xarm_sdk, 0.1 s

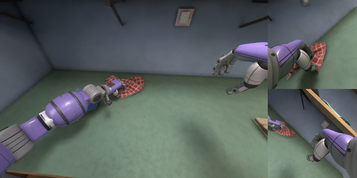R 438 -200 320, 32 0 -95, 91 26 31, 44, tips 15 17 124, 21 76 125, 4 76 126, -13 77 122. L 654 156 26, 41 -20 -89, -81 38 -45, 36, tips 15 -23 124, 21 -73 125, 4 -74 125, -13 -74 121. Base. Head 8 42. Camera 177 11 494, 74 10 -67, 14 -99 0
right.set_servo_cartesian([438.3, -199.7, 320.0, 161.7, 4.7, 104.5])
right.set_gripper_position(389)
right.move_thumb(14.8, 17.2, 124.5)
right.move_index(21.3, 75.9, 125.4)
right.move_middle(4.1, 76.5, 125.5)
right.move_ring(-12.6, 76.5, 121.8)
left.set_servo_cartesian([654.2, 156.0, 25.8, -153.0, -0.3, -115.4])
left.set_gripper_position(316)
left.move_thumb(15.2, -22.8, 124.3)
left.move_index(21.1, -73.2, 125.5)
left.move_middle(3.7, -73.8, 125.3)
left.move_ring(-12.6, -74.1, 121.4)
base.move(0.0, 0.0, 0.0)
head.move(7.9, 41.9)

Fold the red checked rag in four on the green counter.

right.set_servo_cartesian([438.3, -199.6, 320.1, 161.7, 4.7, 104.5])
right.move_thumb(14.9, 17.4, 124.5)
right.move_middle(4.1, 76.3, 125.5)
right.move_ring(-12.6, 76.7, 121.8)
left.set_servo_cartesian([644.0, 157.8, 24.8, -152.9, 0.4, -115.4])
left.set_gripper_position(356)
left.move_thumb(15.2, -17.8, 125.3)
left.move_index(21.1, -73.3, 125.4)
left.move_middle(3.7, -73.7, 125.3)
left.move_ring(-12.6, -74.0, 121.4)
base.move(-0.2, 0.0, 0.0)
